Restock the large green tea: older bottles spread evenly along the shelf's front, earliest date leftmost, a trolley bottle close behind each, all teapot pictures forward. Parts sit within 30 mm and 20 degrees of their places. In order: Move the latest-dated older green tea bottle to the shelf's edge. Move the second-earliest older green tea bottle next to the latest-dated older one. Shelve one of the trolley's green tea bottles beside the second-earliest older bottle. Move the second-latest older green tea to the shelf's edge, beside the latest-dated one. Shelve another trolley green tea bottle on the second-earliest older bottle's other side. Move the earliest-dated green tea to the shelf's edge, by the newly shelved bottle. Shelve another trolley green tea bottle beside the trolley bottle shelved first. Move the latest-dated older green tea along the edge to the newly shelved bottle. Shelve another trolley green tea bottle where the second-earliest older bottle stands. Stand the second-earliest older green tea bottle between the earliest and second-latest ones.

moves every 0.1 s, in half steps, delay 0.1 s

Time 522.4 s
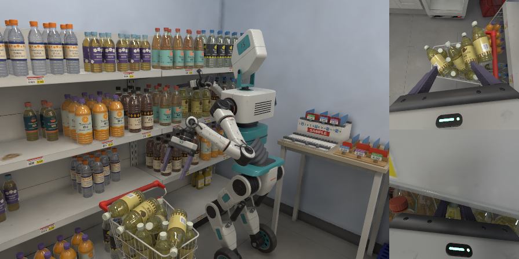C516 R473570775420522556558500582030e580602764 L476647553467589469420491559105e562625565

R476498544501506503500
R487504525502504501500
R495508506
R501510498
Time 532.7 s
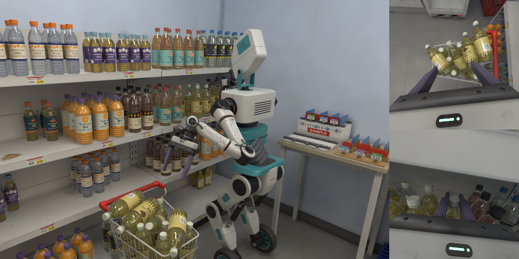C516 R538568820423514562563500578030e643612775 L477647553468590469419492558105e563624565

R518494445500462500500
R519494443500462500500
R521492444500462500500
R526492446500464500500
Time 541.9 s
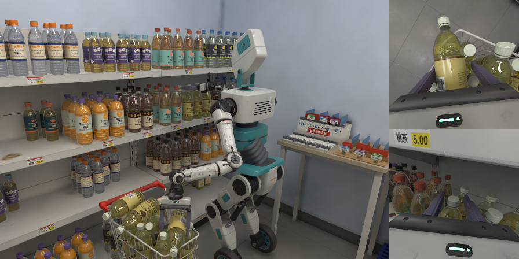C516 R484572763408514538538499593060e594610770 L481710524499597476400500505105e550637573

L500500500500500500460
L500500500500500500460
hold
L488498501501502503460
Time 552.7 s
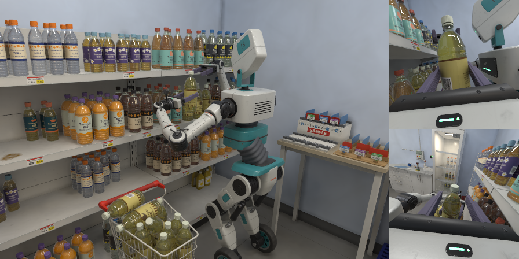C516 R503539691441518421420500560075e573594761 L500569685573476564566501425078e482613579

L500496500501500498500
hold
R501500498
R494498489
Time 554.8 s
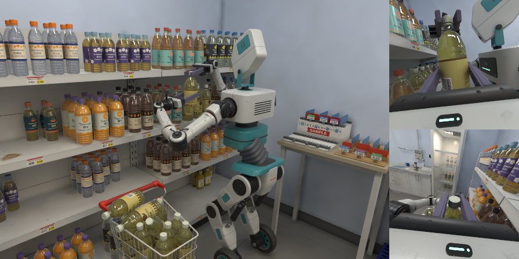C516 R491539675441519421420499560035e565589753 L500569685573476564566500425078e482613579

R503500499
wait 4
L500498500500500500536
hold
hold
hold
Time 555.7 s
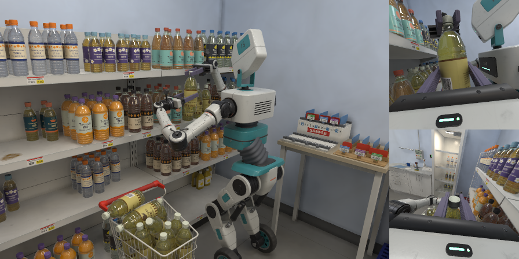C516 R491539675442519421419499559030e565589752 L500569685573476564566501425078e482612579

hold
hold
hold
hold
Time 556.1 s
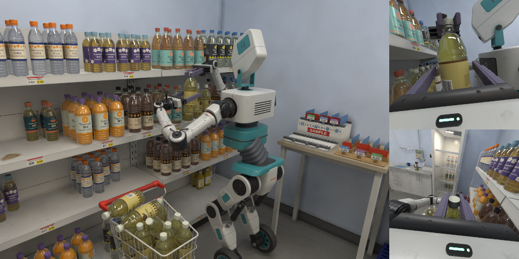C516 R491540675442519421419499559030e565589752 L500569685573475564566501425114e482612580

hold
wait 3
L501502498
hold
hold
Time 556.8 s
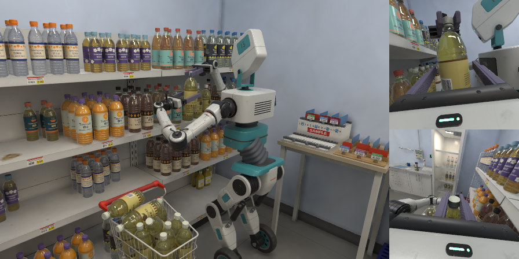C516 R491539675442519421419499559030e565589752 L500569685573476564566501425114e482613579

hold
L486504487
L468510473
L453516459
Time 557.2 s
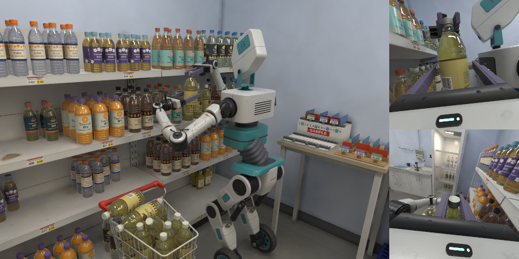C516 R492539675442519421419499559030e565589752 L497570683573476564566501425114e482613579

L445518451
L447518452e506498492
L455516458
L474508475
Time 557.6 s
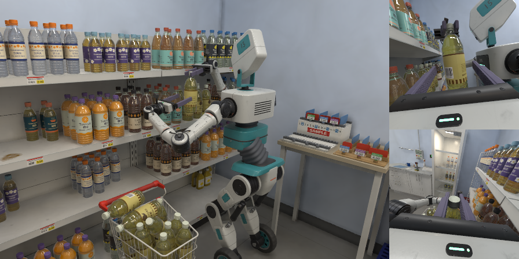C516 R491539675442519421419499559030e565589752 L486574673573476564566501425114e485614577

hold
hold
hold
R507500519500508500500 L500508496499498506491
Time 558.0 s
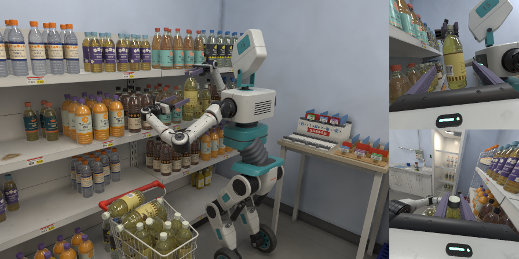C516 R491539675442519421419499559030e565589752 L484575671573476564566501425114e485614577

R517506540498516499500 L499520493501496513500
R530514570500524500500 L500534491499492522500
R538518592500532500500 L498544486500490529500
R542522602501536498500 L497550481500490533500
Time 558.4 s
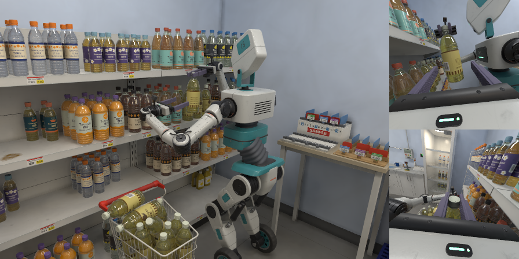C516 R496542686430518430429500571030e571593759 L483580669572485568569509428105e486615576

R544522603501536498500 L497554481500488535500
R544520603501536498500 L495554482499488537500
R544520603499538497500 L493554481499488537500e524510487
R543522605499538497500 L492554479498488534500
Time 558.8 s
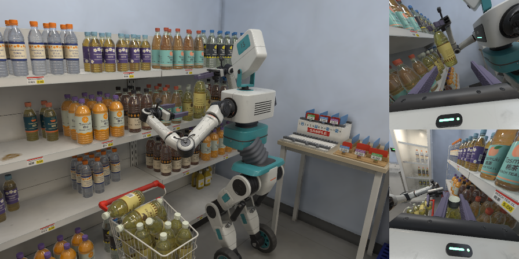C516 R506548710414519453452501588030e587598770 L482592665567504574571528435105e491619574

R543522605501536498500 L489552475496488533500
R545522606501536498500e572518521 L484552473492488533500
R547522605501538498500e571518517 L479552469490486533500
R548522603501538498500 L475552463488484532500
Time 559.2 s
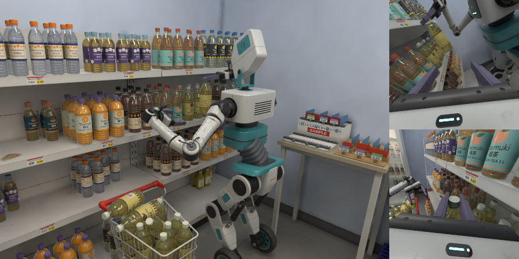C516 R515554733404520479479501598030e604603777 L478604660555523580568543440105e498622572

R550522604500536500500 L475552463488484532500
R551524602500534500500 L474552464488484532500
R553524603498536499500 L473552462486484531500
R553524601499536497500 L472550459487484529500e540502483
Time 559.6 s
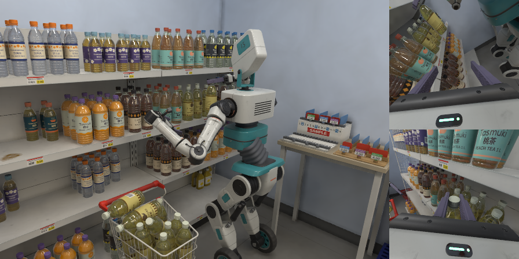C516 R527560756402520506506501600030e623608778 L473616651537542583563554445105e505626570

R554524599501534498500e567520486 L474548455485486528500e546488470
R555524602500536500500e563522482 L476546445480484526500e545488472
R555524602500536500500e559520481 L478542437479482523500e547484473
R549520601500534500500 L479538434477482522500e551478470
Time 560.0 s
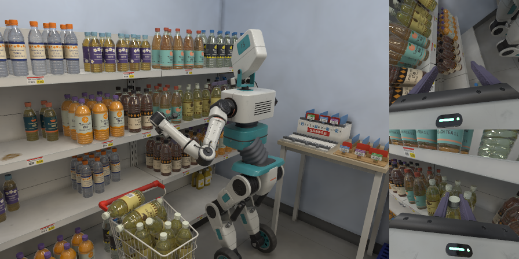C516 R539566779407520532533502594030e639613775 L467627640516558580558560445105e515626565

R543516600500534500500 L479536429473484521500e546484477
R526508599501534498500 L480536427474484519500e541494488
R507502597501530498500 L478536427474482519500
R484496585500524500500 L478536427474482519500
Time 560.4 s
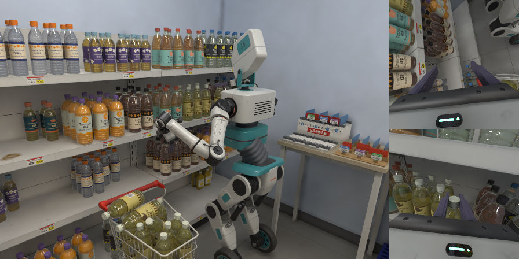C516 R546570802419521554556501583030e646616772 L462635625495574568556558441105e526623560

R465494572499518502500 L481534426474482519500
R451492561499514502500 L487528422472482518500
R445494554502510501500 L495520419471482516500e537506506
R443494553502510501500 L503512416469484510500
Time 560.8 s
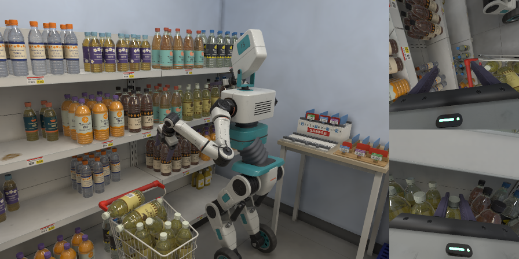C516 R538570818427521564566502575030e637614775 L459641607476584549557553437105e536624559

R445492554500510500500 L511506413468484508500
R444490552500508500500 L514504410467482505500
R448492547502508501500 L514502410467482505500
R461496533502506501500 L514502410467482505500
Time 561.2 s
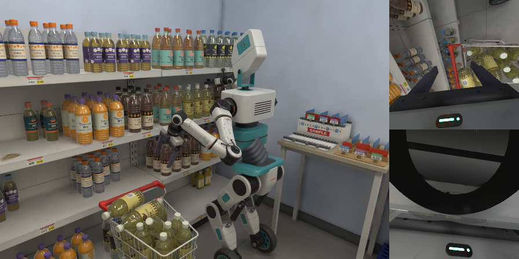C516 R526571831432521570572502570030e623612776 L461643588466591523563540433105e545622559

R475500517500504500500 L514502410467482505500
R487504505 L514500410467484505500
R495506498 L515500413467484505500e529502509
R500506496 L514498425472486505500e517520516
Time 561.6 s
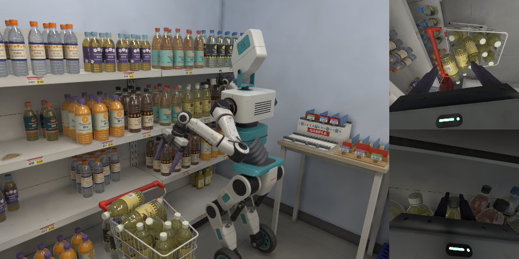C516 R521573836434521572574501567030e617612776 L464643568461592495570526433105e553618558

R500504496500500500530 L510498443479488504500e514516513
L505500469488494501500
L502500490
hold
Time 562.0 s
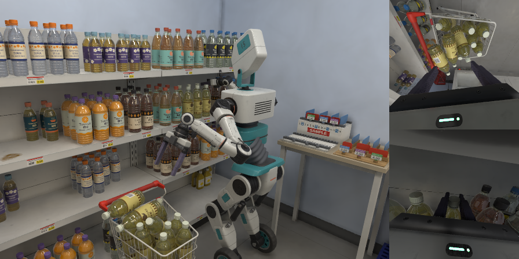C516 R522573835434520572574501567030e618613776 L466643558460589480574519435105e557620561

R497504501
L499500502
hold
hold
hold
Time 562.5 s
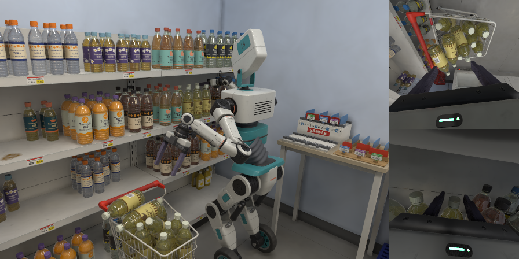C516 R521573835434521572574501568060e618613776 L466643558460590480574519435105e557620560

hold
hold
R498500499 L497500501
hold
L500502500
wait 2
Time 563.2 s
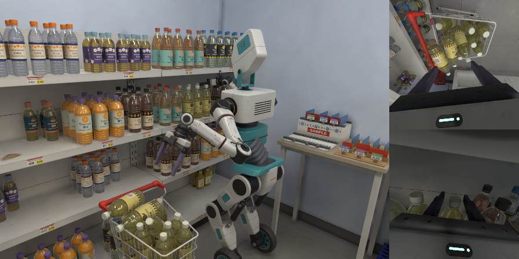C516 R521573835434521572574501568060e617613776 L466643558460590480574519435105e556620560

R509500489
R521500477
R540500461
R552500447500496500506
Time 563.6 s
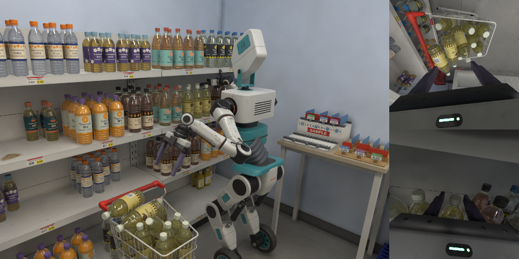C516 R523573833434521572574501567060e619613776 L466643558460590480574519435105e557620560

R562500436500490500500
R566498431501486498500
R563498428501480498500
R551498422502476501500
